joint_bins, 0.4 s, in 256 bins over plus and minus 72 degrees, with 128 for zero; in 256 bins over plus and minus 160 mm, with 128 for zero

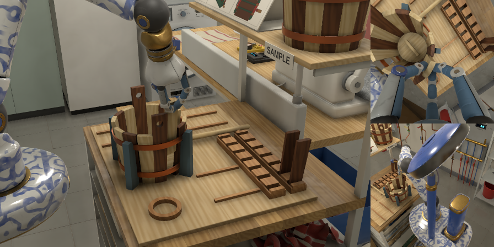R joints -39 24 -75 105 44 70 19, 492 -88 1122, 23 22 -95, 38 -92 -12, 6, tips 0 -19 146, 7 3 145, -6 3 145. Torso joints 573. Base. Camera 171 -1031 1565, 31 84 -44, 93 -36 -2

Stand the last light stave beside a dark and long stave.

132 132 134 135 134 121 121 0 128 128 128 128 128 128 128 128 128 128 128 128 128
